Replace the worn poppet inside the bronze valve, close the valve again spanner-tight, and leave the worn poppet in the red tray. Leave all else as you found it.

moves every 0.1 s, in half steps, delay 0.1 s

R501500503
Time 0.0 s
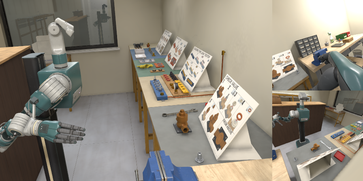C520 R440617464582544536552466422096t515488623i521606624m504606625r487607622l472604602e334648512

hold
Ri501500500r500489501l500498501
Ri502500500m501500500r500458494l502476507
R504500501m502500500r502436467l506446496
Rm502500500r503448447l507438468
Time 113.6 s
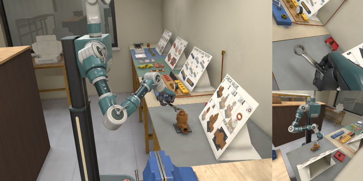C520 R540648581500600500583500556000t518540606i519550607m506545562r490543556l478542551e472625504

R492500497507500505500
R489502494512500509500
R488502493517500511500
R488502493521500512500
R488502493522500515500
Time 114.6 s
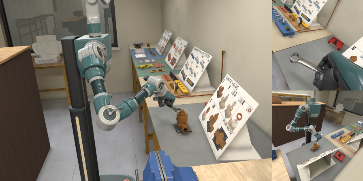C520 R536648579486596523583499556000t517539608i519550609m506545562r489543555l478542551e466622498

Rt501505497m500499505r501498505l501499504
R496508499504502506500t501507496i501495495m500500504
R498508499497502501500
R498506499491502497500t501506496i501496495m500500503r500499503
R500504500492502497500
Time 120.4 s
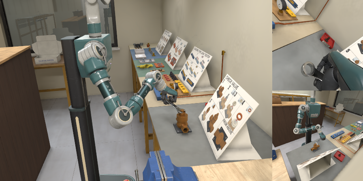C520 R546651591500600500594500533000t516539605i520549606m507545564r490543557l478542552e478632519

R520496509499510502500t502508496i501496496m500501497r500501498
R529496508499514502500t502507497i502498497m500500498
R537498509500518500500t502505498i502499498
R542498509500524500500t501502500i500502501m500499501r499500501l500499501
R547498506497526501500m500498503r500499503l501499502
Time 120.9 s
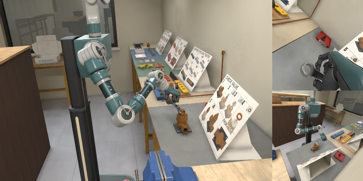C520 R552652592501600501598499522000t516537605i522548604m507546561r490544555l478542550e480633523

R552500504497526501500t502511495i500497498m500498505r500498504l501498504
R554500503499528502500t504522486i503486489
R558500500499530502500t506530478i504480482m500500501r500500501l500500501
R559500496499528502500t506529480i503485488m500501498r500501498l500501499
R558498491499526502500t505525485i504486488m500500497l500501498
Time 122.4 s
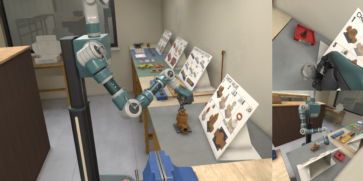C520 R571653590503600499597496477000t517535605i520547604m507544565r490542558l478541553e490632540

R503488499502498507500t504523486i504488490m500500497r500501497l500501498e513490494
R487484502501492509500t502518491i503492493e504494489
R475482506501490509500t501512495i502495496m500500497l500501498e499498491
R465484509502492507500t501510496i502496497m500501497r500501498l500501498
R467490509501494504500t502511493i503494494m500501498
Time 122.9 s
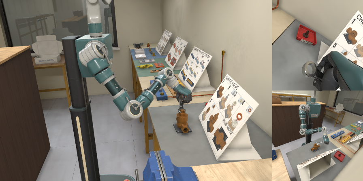C520 R568651591502600499598498482000t517539604i520548605m507544562r490544556l478542551e490632538

R476496506499496504500t502511494i503495495m500501500
R483506505493498502500t502509495i502495496r500499499l500500501
R486514503484500498500t501505497i502498498
R487526502472502496500t501504498i502499499
R487538500465502496500t500501499i501501500
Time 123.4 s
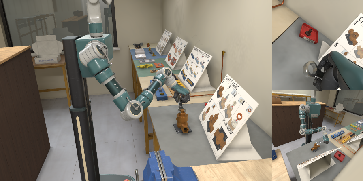C520 R566652590500600491599499486000t517539604i521549604m507545562r490546558l478542550e489632537

R488544498461502496500t500499500i499503502m500500501r500498499
R491544497460502494500t500500499i499502501m500499502l501499501
R494542494460502494500t501501499i500500501r500498499
R493542489460502494500t501507497i501494497m500499502r500497500l501499501
R490542488462500495500t502507498r500497500
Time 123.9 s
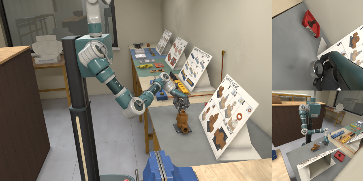C520 R566661587502591458599492486000t517539603i521551606m507545564r489546559l478541551e493631542

R488538487468500495500t501504500i499498499m500500501l500500501e505498508
R490524492481502495500t501502501i497500501m500500502r501497501l500500502
R489524496m500499503r501496501l500499503
Rm500499504
Ri500498499l501499502
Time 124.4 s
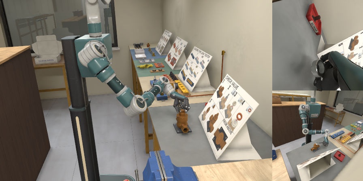C520 R566664585502583444599489488000t516539605i521550607m507545566r490545560l478540554e495630544

R492518499494500498500r500496501
R500506506496498505500
R507494511499498508500t502503499
R508482514508498501500
R503470514518498496500t501502499i499501500m500500499r500500498l500501499
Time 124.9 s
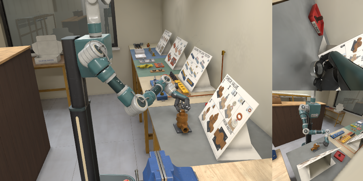C520 R567663586498584445599495489000t516540605i521550607m507544569r490541562l479540555e496629546

R497468509523500496500i500499499m500500498
R494472506525500496500i500498498m500500497r500501497l500501498
R489480507524500498500t501503499i500497498l500501498
R485488505522498499500t501504498i500496498m500500497r500501497l500501498
R481494506520498499500t501506497i500495497m500501498l500501498
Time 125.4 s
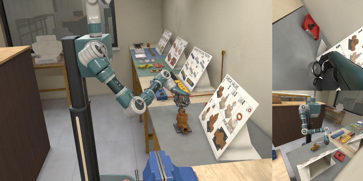C520 R566657589501593464599495489000t517540605i521551606m507544566r490543559l478541553e494630542

R477498504514500497500t501504498i500496498m500501498
R484500503507500498500t500502499i499499499m500500498r500500498l500500499
Rt501500500i498502501m500498499r500499500l501499500
Rt501500500m500497500r500499501l501499502
Rm500497501r500499502
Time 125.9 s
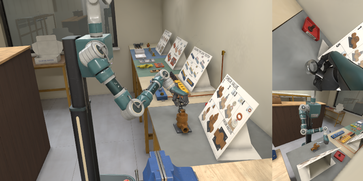C520 R564656590502596473599495489000t517540605i521552607m507547566r490542557l478541551e491632540

R494502500500500500500t500501499i500500499m500497501r500499502l500499503
R507504498499500502500t501505497i501496497m500497501
R515506495497500503500t501509495i501492494m500498499r500501500l501500500
R513514494494500500500i502490494m500500498r500501498l501501498
R508520495489500496500t501504499i501495498m500500497r500501497
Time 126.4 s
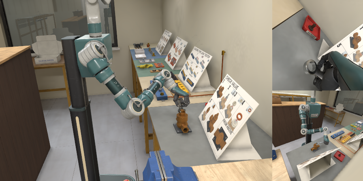C520 R566657589499596471599497489000t517541604i520551606m506545567r490542559l479540554e492631541

R502524494481498495500t501503499i502496498m500500497l500501498
R500526494477500494500t501503499i502497498m500500497r500501498l500501498e508496503
R499528491477500494500
R500528489478500496500m500500498
R502522490480500497500t500503498
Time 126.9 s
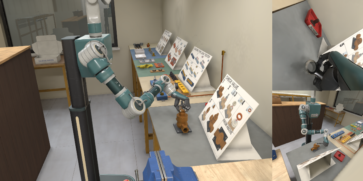C520 R567664586504589454599491490000t517540604i522550606m506546564r490543556l478542551e493631541

R501516492482500498500
R500512494486500497500
R499506497492500497500
R498502499
Ri499498498
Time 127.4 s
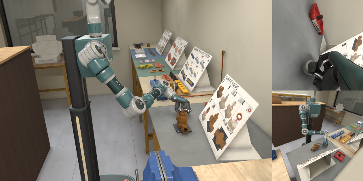C520 R567668583505583444599488491000t517540604i522550606m506546564r490543556l478542551e494631543

hold
Rt501503498m500499499
Ri500498498
hold
R497498501
R498498499
Rt500502499
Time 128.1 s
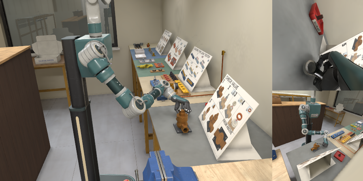C520 R567668583505583444599488491000t517540603i522551605m506546564r490543556l478542551e493631543

Rt500503499
hold
Rt500502499
R497500501498498499500t500499500i500501500m500499501r500500501l500500501
R497502501496498501500t499488502i498511502m500500503r500497503l500499503
R498502499t498479502i497523503m500499505r500498508l500499505
R497500501498500499500t499480502i497524502m500499508r500498508l501498507
R497498503498500499500i498516501m500499508
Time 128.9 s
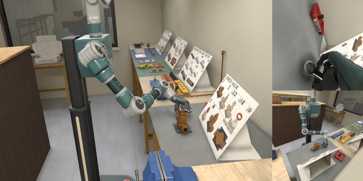C520 R567668582506581442599488492008t516530605i521561607m506545566r490541559l478541554e494631542

R498496506498500499500t501496500i498505499l500499503
R498492506t501500500i498500500r500500502
R495490507t500501500i498498500l500499501
R494488504t500502500
R491486501
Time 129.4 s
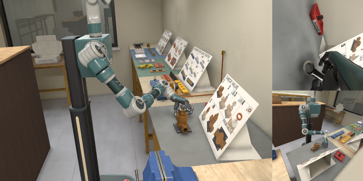C520 R567667583506581441599487493026t517519606i517575608m506544574r490540566l478539559e494631543

R488484493502500501500
R486482486i500499499
R483478477503500499500t500501500
R481474472i500499500
R482476468502500501500i500499500
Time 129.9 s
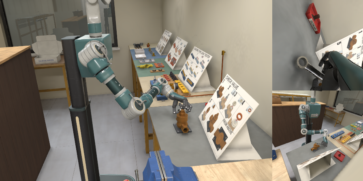C520 R564662580506582443599487493024t516520606i517573607m506544574r490540566l479539560e492631539

R486476469502500501500e494492464
R489480477
R495488485
R496494492
hold
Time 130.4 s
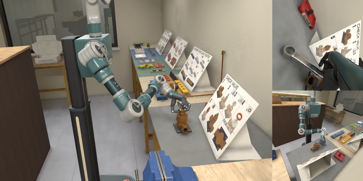C520 R561657573506583444599487493023t516521606i517573607m506544574r490540566l479539560e490630531

hold
Rt500501500i500499500
Rt501505500i501495500
hold
Ri501495500
Rt500502500i500495500
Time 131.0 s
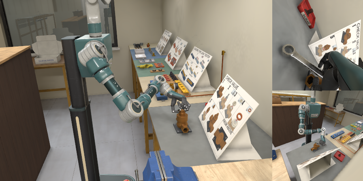C520 R561657572506583444599487493016t517525606i518568607m506544574r490540566l479539560e490630530

Ri500495500
Rt500502500i500495500
Rt500503500i500495500
Rt501504500i501495500
Rt500504500i500495500
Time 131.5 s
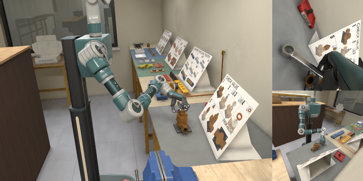C520 R561657572506583444599487493010t517528606i518561608m506544574r490540566l479539560e490630530

Rt500501499i500498499
Rt500505497i501494496m500500497r500500497l500501498
Rt501510495i502491494l501500497
Rm500500497l501501497
Rt501510496i502489495m500500497r500500497l501501497
Rm500500497
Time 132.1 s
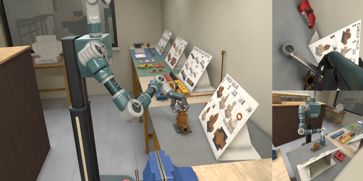C520 R561657572506583444599487493006t518531606i518560607m506544571r490540563l479539557e490630530

Rm500500497r500500497l500500498
Ri502488494m500500497r500500497l500500498
R499498502503500499500
R499494504506500500500m500500497r500501497l500501498
R497490508512500502500
R498486512518500502500m500500497l500501498
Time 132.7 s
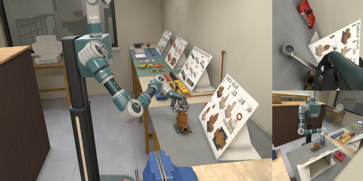C520 R561656573506584446599488492006t518532606i518560608m507544566r491541559l479540553e490630530

R496484516522500504500m500501498r499501498
R496480518528500504500
R496474524530500505500
R495470526530500505500
R494466530530500505500
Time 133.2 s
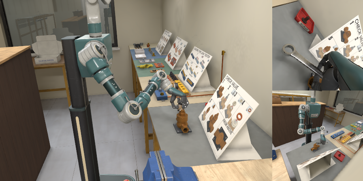C520 R560652577503594466599493490006t518532606i518560608m507545563r490542556l478541551e488631530

R494462530530500505500
R494462528526500503500e508498507
R495470526518500502500
R498480518
R499492508502500501500
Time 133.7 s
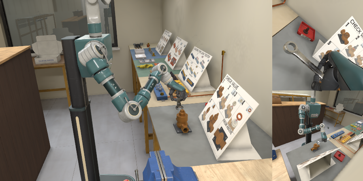C520 R559644585499600490599500490006t518532606i518560608m507545563r490542556l478541551e489631532

hold
hold
R497490501
R497478503
R498468506500494500500
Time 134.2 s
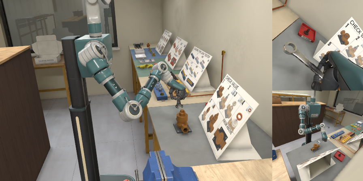C520 R559642586499600491599500490006t518532606i518560608m507545563r490542556l478541551e489631533

R500468506500488500500
R502484507500478500500
R502504507500472500500
R501512509500468500500
R500514511500466500500
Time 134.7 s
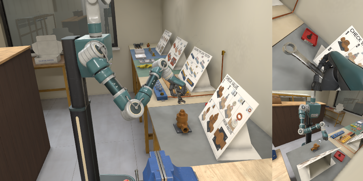C520 R559638587500600491600500504006t518532606i518560608m507545563r490542556l478541551e491629531

R500514511500466500500
R501514509501466498500
R503514510503466499500
R501514509502468501500
R503512510500468500500
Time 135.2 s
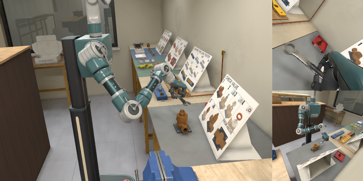C520 R560642589503600492593500536006t518532606i518560608m507545563r490542556l478541551e489628525

R503514510500466500500
R501514509501466498500
R501514509501466498500
R501512509500466500500
R503512510500468500500t499509495m500500499r500501500l500501500
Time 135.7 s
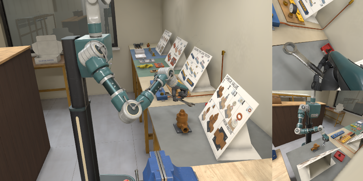C520 R561647591506600493577500563006t518532606i518560608m507545563r490542556l478541551e489626520

R502512511502468501500
R500514511502466501500
R501514509500466500500
R501514509500468500500
R503514510501468498500
